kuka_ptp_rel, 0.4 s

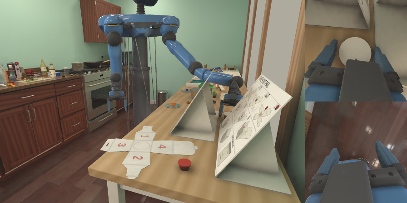R joints 1 -19 132 0 -85 -1, 410 -219 -5, 47 0 -88, 0 -100 0, 94. L joints 25 48 38 45 -68 -74, 759 369 32, 57 -46 -68, -63 -78 0, 91. Torso joints 655. Base. Camera 1583 -192 376, -95 17 -27, 18 98 -2

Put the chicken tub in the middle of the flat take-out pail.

L: PTP_REL {A1 -0.06, A2 -0.38, A3 0.88, A4 -0.28, A5 -0.01, A6 0.80}
L: GRIP(83.4)
